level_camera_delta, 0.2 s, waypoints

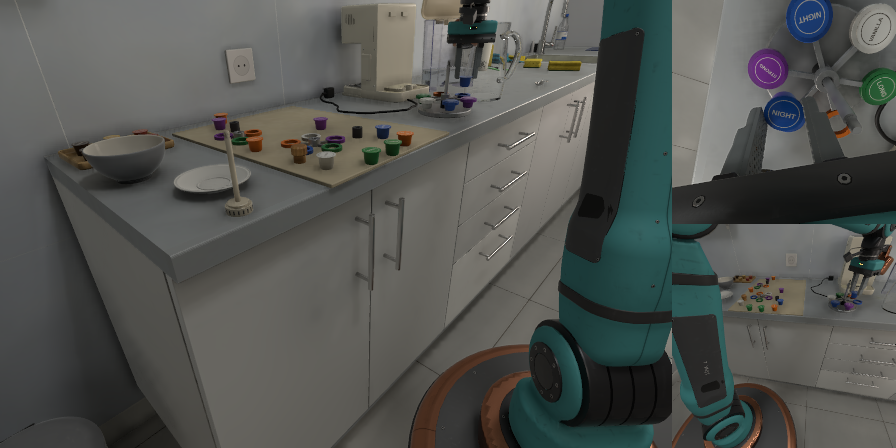R 334 136 1059, 0 100 1, -99 0 17, 33. Camera 1085, -1 47 88, 100 3 0

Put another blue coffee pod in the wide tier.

R507515535498505500499
